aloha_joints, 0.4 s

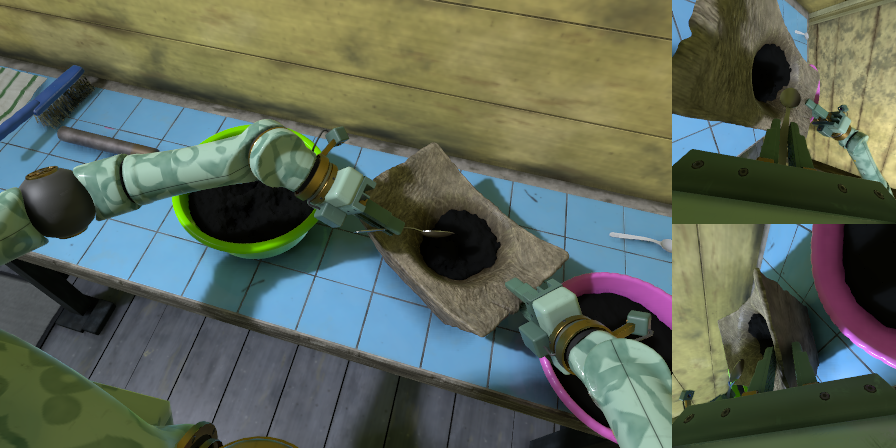R joints 92 104 -95 106 146 -27 15, 529 -495 132, 69 34 -64, -41 -54 -74, 23. L joints 93 -13 -73 60 -106 53 24, 572 -290 184, -3 -84 -54, -33 -50 80, 12. Torso joints 70. Camera 202 -296 766, 52 13 -85, 23 -97 -1
[1.615, -0.230, -1.274, 1.056, -1.847, 0.929, 0.413, 0.11, 1.614, 1.809, -1.653, 1.858, 2.543, -0.464, 0.262, 0.21, 0.070]

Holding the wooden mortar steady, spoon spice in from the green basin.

[1.743, -0.129, -1.310, 1.144, -1.828, 1.040, 0.186, 0.02, 1.618, 1.807, -1.657, 1.858, 2.549, -0.460, 0.256, 0.16, 0.070]
